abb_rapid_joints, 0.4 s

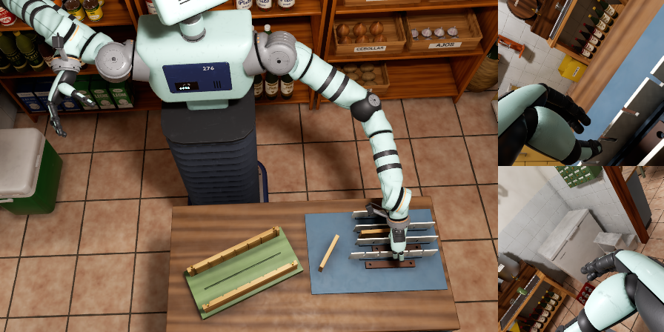R joints 63 136 -11 142 -94 62 -35, 320 -250 617, 77 60 -23, 49 -78 -38, 81, tips 13 -10 103, 18 89 104, 3 90 105. L joints 26 62 -26 62 73 -48 6, 514 571 94, 1 21 -98, -100 1 0, 20, tips 13 -23 105, 17 -56 105, 3 -55 105. Torso joints 400. Base. Camera 910 164 1487, -45 -2 -89, 4 100 -4
T_ROB_R: MoveAbsJ [62.7,135.7,-11.4,142.0,-94.4,61.7,-35.5], vmax, fine, tool0;
T_ROB_R: g_MoveTo 80.6;
T_ROB_R: Set_thumb [12.6,-10.3,103.3];
T_ROB_R: Set_index [17.8,89.0,104.3];
T_ROB_R: Set_middle [3.4,89.7,105.3];
T_ROB_L: MoveAbsJ [25.8,62.0,-25.9,62.5,72.6,-48.1,6.0], vmax, fine, tool0;
T_ROB_L: g_MoveTo 19.9;
T_ROB_L: Set_thumb [12.8,-23.0,104.8];
T_ROB_L: Set_index [17.4,-55.8,104.8];
T_ROB_L: Set_middle [3.5,-55.2,105.1];
Set_torso [400.2];
Set_base [0.0,0.0,0.0];

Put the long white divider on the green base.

T_ROB_R: MoveAbsJ [62.7,135.7,-11.4,141.9,-94.5,61.7,-35.5], vmax, fine, tool0;
T_ROB_R: Set_middle [3.4,89.6,105.3];
T_ROB_L: MoveAbsJ [26.1,59.2,-26.6,58.5,71.5,-45.0,2.9], vmax, fine, tool0;
T_ROB_L: g_MoveTo 20.0;
T_ROB_L: Set_thumb [12.7,-23.1,104.8];
T_ROB_L: Set_index [17.4,-55.9,104.8];
T_ROB_L: Set_middle [3.5,-55.3,105.1];
Set_base [0.0,0.1,0.0];
